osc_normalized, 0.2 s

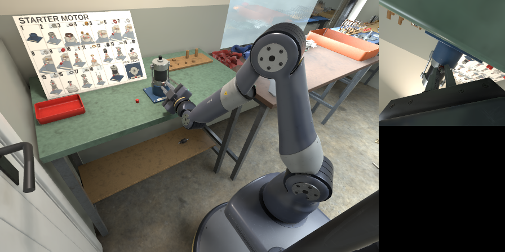R 623 175 916, 100 0 1, 1 72 -69, 16. Base. Camera 2 481 1353, 59 -43 -69, -51 -85 9

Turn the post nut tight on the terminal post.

[-0.002, 0.001, 0.000, -0.663, 0.007, -0.001, 0.71, 0.000, 0.000, 0.000]
